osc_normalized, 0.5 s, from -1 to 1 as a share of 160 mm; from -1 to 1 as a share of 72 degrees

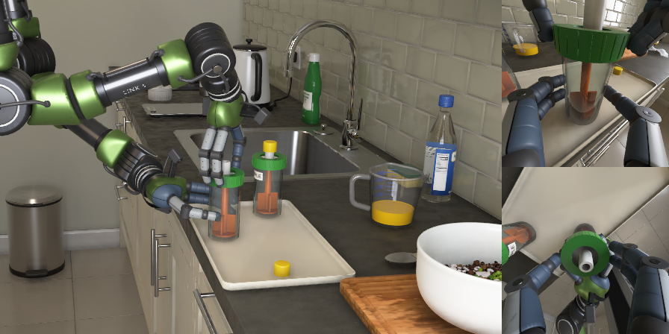R 491 -198 129, -1 -1 -100, -62 -78 1, 68, tips 0 -42 145, 12 42 147, -12 43 147. L 487 -196 55, 80 -58 -17, -58 -81 0, 51, tips 0 33 144, 12 -35 147, -12 -35 146. Camera 225 -1434 501, 24 93 -27, 97 -24 4

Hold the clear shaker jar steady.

[0.000, 0.003, 0.001, 0.003, 0.001, 0.382, 0.23, 0.000, 0.011, 0.000, 0.000, -0.024, 0.000, 0.000, -0.046, 0.000, 0.000, 0.000, 0.000, 0.000, 0.000, 0.000, 0.43, 0.000, 0.000, 0.000, 0.000, 0.000, 0.000, 0.000, 0.000, 0.000]
